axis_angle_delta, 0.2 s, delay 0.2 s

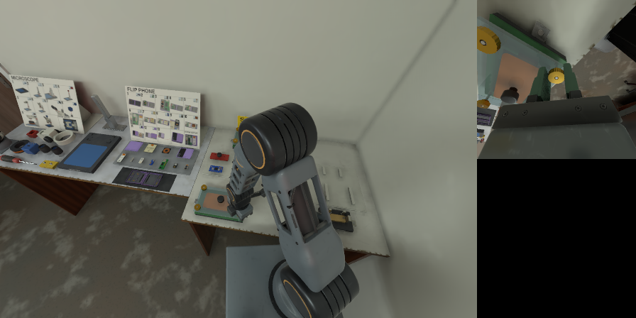R 327 147 861, -1 -1 -100, -84 -54 1, 26. Base. Camera 17 164 1583, 64 -2 -77, -4 -100 0

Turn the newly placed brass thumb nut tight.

position: 0.0 0.0 0.0; rotation: -0.01 0.00 -1.00 55.5; gripper: 2.0
base: 0.0 0.0 0.0
